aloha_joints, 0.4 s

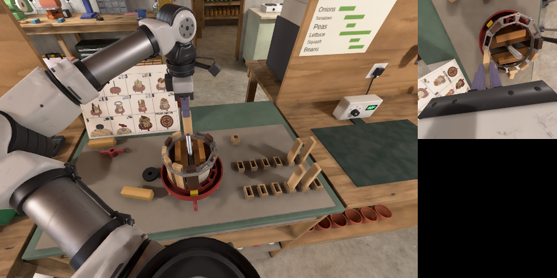R joints -56 108 70 106 67 104 35, 680 -2 1148, -1 1 -100, -100 0 1, 11. Torso joints 675. Base. Camera 250 -11 1468, 69 -10 -72, -14 -99 0
[-0.980, 1.882, 1.230, 1.842, 1.171, 1.809, 0.609, 0.10, 0.675, 0.000, 0.000, 0.000]

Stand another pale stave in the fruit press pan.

[-0.997, 1.804, 1.320, 1.928, 1.262, 1.726, 0.589, 0.00, 0.675, 0.000, 0.000, 0.000]
